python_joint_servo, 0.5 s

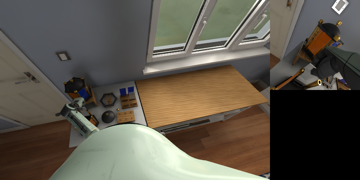R joints -42 20 73 -29 -65 49, 595 368 919, 4 0 -100, 100 -1 4, 0, tips 19 47 149, 31 66 149, 9 64 151, -13 52 67. Torso joints 818. Base. Camera 101 -13 1787, 56 -10 -82, -18 -98 0
arm.servo_j([-0.741, 0.350, 1.272, -0.501, -1.131, 0.854])
arm.gripper.move(0.000)
arm.move_thumb(0.019, 0.047, 0.149)
arm.move_index(0.031, 0.066, 0.149)
arm.move_middle(0.009, 0.064, 0.151)
arm.move_ring(-0.013, 0.052, 0.067)
torso.move(0.818)
base.move(0.000, 0.000, 0.000)

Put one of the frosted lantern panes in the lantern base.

arm.servo_j([-0.749, 0.336, 1.296, -0.497, -1.143, 0.826])
arm.move_thumb(0.020, 0.061, 0.145)
arm.move_index(0.030, 0.060, 0.147)
arm.move_middle(0.007, 0.056, 0.147)
